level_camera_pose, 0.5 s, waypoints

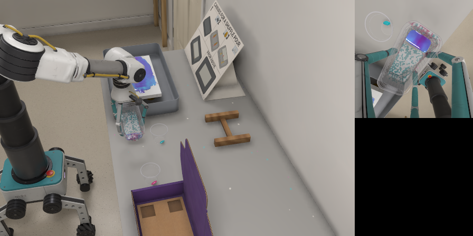R -188 961 1008, -1 100 2, -96 0 -27, 75, tips 0 -55 200, 31 23 200, -31 23 199. Base. Camera 1044, 0 67 74, 100 0 0
R453740502499600502404500473075t500500500i500500500m500500500 B500500500

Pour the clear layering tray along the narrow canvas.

R454757489500600500404500472060t500506500i500495500m500496500
